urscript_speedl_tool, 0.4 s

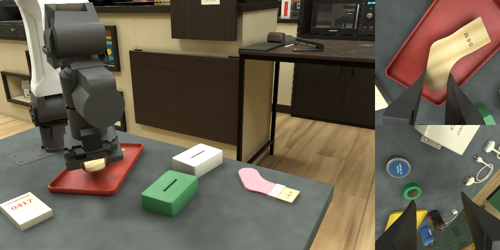R -537 185 85, 39 86 -34, 92 -37 14, 75. L -181 281 556, -2 99 15, 94 -3 34, 36. Camera 318, -1 36 93, 100 3 0

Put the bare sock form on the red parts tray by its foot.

speedl(in_tool([0.000, 0.000, 0.000, 0.00, 0.00, 0.00]), a=5) # right
rq_move(0) # right
speedl(in_tool([0.006, -0.004, 0.040, 0.04, 0.15, 0.02]), a=5) # left
rq_move(78) # left
